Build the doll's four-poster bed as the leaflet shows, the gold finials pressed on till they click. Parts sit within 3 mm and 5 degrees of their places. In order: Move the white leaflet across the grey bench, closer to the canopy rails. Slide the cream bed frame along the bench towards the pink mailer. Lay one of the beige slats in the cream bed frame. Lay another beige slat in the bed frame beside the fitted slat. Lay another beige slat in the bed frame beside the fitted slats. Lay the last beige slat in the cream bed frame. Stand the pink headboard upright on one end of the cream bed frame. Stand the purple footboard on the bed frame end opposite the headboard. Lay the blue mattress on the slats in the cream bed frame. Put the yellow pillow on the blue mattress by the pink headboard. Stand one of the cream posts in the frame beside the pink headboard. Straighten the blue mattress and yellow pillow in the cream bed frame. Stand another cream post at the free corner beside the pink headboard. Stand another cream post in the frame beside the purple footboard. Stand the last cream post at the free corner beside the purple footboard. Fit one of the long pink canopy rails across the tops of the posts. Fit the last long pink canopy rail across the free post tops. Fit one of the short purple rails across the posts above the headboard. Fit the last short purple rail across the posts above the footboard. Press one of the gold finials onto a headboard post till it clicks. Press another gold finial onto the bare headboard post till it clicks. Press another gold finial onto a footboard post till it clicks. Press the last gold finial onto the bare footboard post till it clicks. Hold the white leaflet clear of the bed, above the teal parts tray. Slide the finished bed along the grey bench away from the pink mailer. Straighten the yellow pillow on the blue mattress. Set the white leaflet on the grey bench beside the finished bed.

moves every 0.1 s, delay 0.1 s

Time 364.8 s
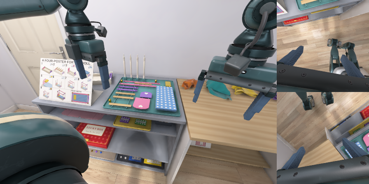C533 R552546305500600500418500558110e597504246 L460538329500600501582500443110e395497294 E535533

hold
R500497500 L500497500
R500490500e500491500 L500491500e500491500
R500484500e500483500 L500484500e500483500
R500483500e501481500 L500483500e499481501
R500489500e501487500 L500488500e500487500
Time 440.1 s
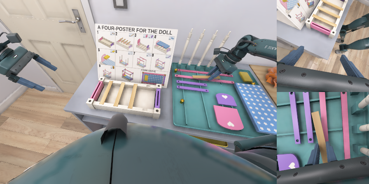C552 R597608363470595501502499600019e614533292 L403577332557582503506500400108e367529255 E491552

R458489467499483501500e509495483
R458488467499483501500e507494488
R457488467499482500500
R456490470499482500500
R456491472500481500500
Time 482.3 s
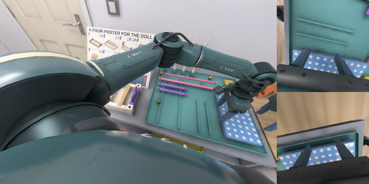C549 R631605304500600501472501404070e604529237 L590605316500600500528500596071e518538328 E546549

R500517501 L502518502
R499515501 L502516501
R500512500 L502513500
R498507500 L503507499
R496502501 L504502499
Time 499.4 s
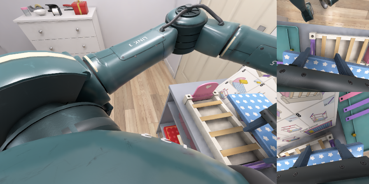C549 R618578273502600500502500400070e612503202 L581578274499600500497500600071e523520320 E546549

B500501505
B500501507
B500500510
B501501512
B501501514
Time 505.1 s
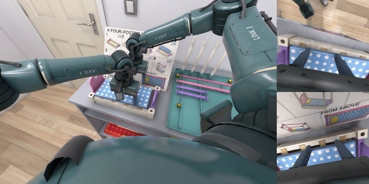C549 R494601359501600501595500470070e558516336 L483602326500600499404500529071e423533284 E473549

hold
hold
R500500500
hold
L499500500
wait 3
R499502504 L497500494
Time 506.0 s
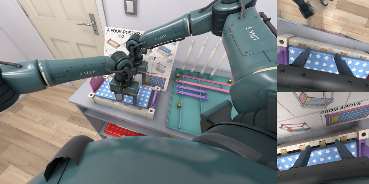C549 R494601359501600502595500470070e558516336 L482602326500600499404500529071e422533284 E473549

R498504507499499500500 L495501489500499500500
R498508505 L495505490
R499510502 L496509494500499500500
R500511500 L499511496
R500509499 L500510499
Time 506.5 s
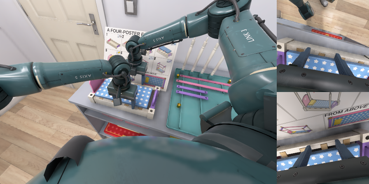C549 R493605362501600501596500470070e556519337 L480604322500600499404500528071e419534283 E473549

R499505498 L501507503
R498501497 L501503505
R498500495 L502500505
R499500495 L502500504
R501500498 L502500504
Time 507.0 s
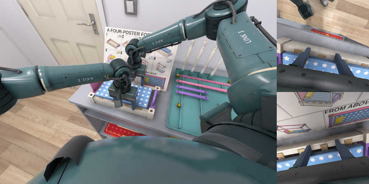C549 R493607360501600501596500470070e556519337 L481607324499600499404500528071e421535284 E473549

R502500501 L501500503500501500500
R503500502 L502500503
R503500502500501500500 L502500502
hold
R501500501
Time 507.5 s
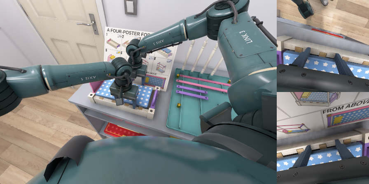C549 R494607360501600501595500470070e557519337 L482607325499600499404500529071e422535284 E473549

hold
hold
R501500499 L501500500500501500500
R502500499500501500500
R502500499e505505500 L501500500500501500500
R502500499500501500500e506507500 L501500500500501500500
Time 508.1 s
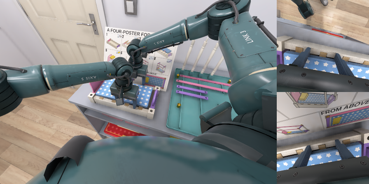C549 R494607360501600501595500469070e557519337 L482607325499600499404500529071e422535284 E473549

hold
hold
hold
R500500502 L499500499
R501500505 L499500498
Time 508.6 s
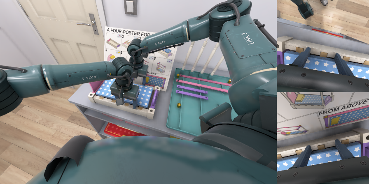C549 R495607360501600501595500468070e559521337 L482606325500600499405500530071e422535284 E473549

R502500507 L498500495
R502500507 L498500493
R502500504
hold
hold
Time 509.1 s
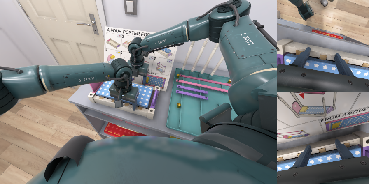C549 R496607363500600501595500468070e559521337 L481606323499600499405500530071e421535284 E473549

hold
R500491500 L499489500
R502482500 L498479499500499499500
R511479498 L492472498499494498500
R523482496501500500500 L486470497497488498504
R537490494502500499500 L480473497497483498500
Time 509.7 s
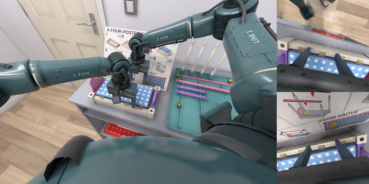C549 R499600362500600501595500468070e565518335 L479597322501600498403502524071e416529282 E473549

R547497492503500499500 L480478496497482497503
R551501491503500499500e548508481 L478481497496481496500
R551502491503500499500e550517477 L479482497496481496500
R551502491502500498500 L478481497497481497500
R551501491503500498500 L478481496497482497505
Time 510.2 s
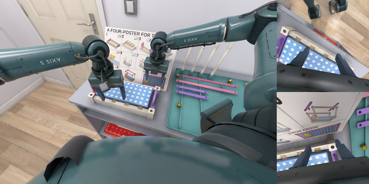C549 R524599357501600507595501469070e591523323 L468586321509599494401509490078e404525276 E473549

R551501491503500498500 L478481496496482497500
R551502491502500499500 L479481496496481496500
R552502492502500499500 L479481497497481496500
R552501492503500498500 L478481497497482497505
R551501493503500498500 L479481497496482497500
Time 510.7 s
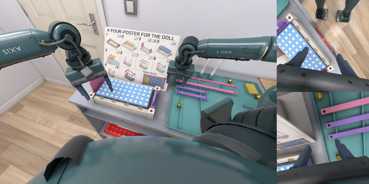C549 R551600353503599512595501469070e611532302 L456576319518598494411514456087e393522268 E473549

R552502495503500498500 L479481497496481497500
R552502496503500498500 L478481498497481497500
R552501497 L478481498497482496505
R552501497502500499500 L478481497496482496500
R552501499503500498497 L478481498496482497500
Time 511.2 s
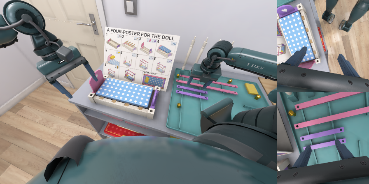C549 R576600351505598517595500469070e620540283 L446566317526596495430515430093e386519261 E473549

R552501500503500498500e505509469 L479481498497482497500
R552501501503501499500e503510472 L479481498497481497505
R551501502503501499500e501509479 L478480497497481497500
R551501503503500498500e501504482 L478480498496482496500
R551501504503500498500e500503488 L478481498496482496500
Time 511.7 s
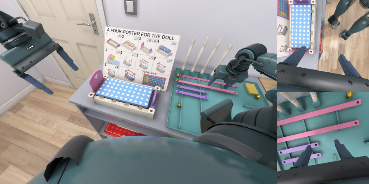C549 R604601351507597522595500469067e622545267 L434556316533594500459514410098e380516251 E473549

R551502504503500499497e500503492 L478482498497481497505
R551501505503500499500e500502496 L478481498497481497500
R552501504503500499500e500501500 L478481498497482497500
R551501505503500499500e499503502 L478481499497482497500
R550501505503500498500e499503506 L478481498496481496505
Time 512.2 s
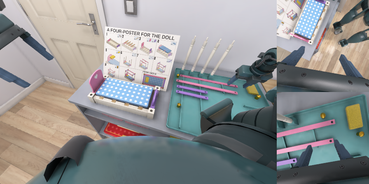C549 R631601354509596528595500469064e622546264 L422545314538592507493510401103e376513243 E473549

R550501505503500498500e500500512 L478481498496481496500
R550501505503500499497e499498514 L477481498497482497500
R547503505502500499500e498499519 L478482498497483497500
R540506505502500498500 L481484499497484497503
R525511504 L485490500498488498500
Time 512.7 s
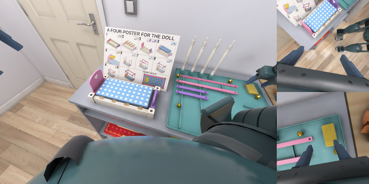C549 R658603356510594532595501469061e621546270 L410535313541590514527503404108e374510236 E473549

R510514502501500499500 L490496499499492499500
R502509501
hold
L500500501500500500500
hold
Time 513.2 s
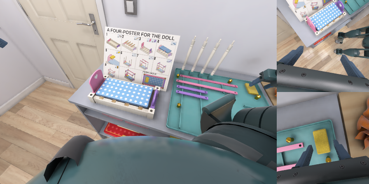C549 R665607357511594534595500469061e621546275 L406532313541589518540500408110e373509234 E473549

R499502500
R497508499
R495514499
R496515499
R498514499
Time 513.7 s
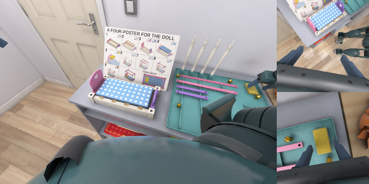C549 R664610357511594534595500469061e621547274 L406532313541589518540500408110e373509234 E473549

R500513499
R500511500
R500506501e499505503
hold
R500501499
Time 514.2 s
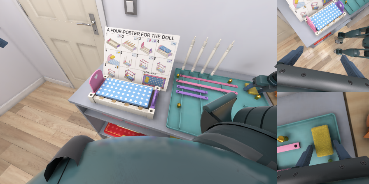C549 R663616357511594534595500469061e620549275 L406532313541589518540500408110e373509234 E473549

R500501499500500500460
R500500500500500500460
R500500500500500500460
R500500500500500500460
R500500500500500500490
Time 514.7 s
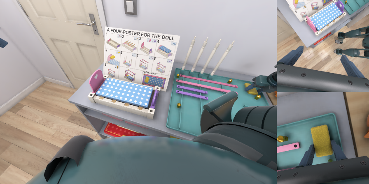C549 R663617357511593534595500469047e620549275 L406533313541589518540500408110e373509234 E473549

R500500500500500500490
R500500500500500500490
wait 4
R500491500
R500482500
R496476501
R491476500
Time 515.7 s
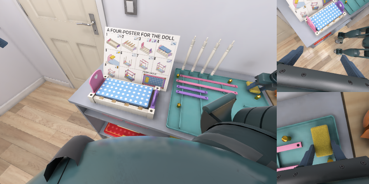C549 R663610357511593534595500469047e621547273 L406532313541589518540500408110e373509234 E473549

R479478500e502498485
R467481499e502501482
R456483499e502499482
R449485499e501499483
R446486499e501499488
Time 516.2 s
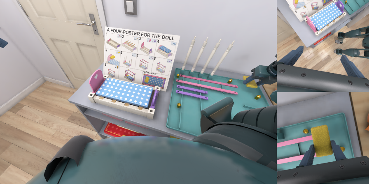C549 R647601356512593534595499469047e622546266 L406532313541589518540500408110e373509234 E473549

R446487499e501497493
R446487499e500499498
R445486499
R445486500
R446486499e500498511
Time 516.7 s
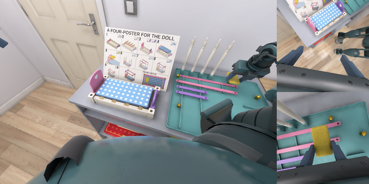C549 R615592355512594533595499469047e622545263 L406533313541589518540500408110e373509234 E473549

R446485500
R446486499
R445487499
R445488499e498493527
R445489499500500501500e495494532
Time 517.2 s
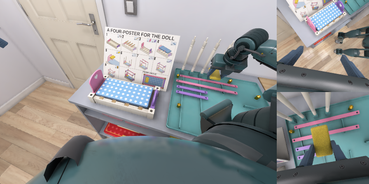C549 R589585354511594533595499469047e622542271 L406533313541589518540500408110e373509234 E473549

R444490500
R443492500
R443495499
R444496498
R444498498500499501500
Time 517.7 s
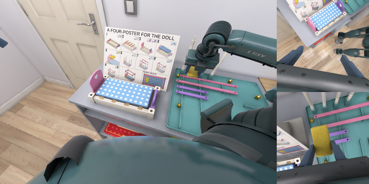C549 R556581353511594533595499469047e614533297 L406532313541589518540500408110e373509234 E473549

R444500499
R443502499
R443504498e459482544
R443505498e454484541
R444506499e450487537
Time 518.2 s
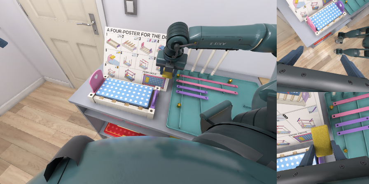C549 R529582352511594533595499470047e599526317 L406532313541590518540500408110e373509234 E473549

R444509498500500501500e449491532
R445509498e447494527
R445509498e445498523
R445509498e445500518
R444509498e444501513
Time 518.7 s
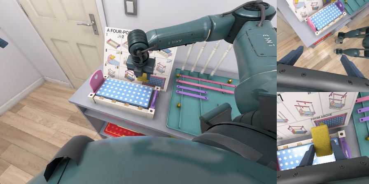C549 R497587352511594533595500469047e564522336 L406533313541589518540500408110e373509234 E473549

R444508498
R445508498
R445509497
R445509498
R449510498
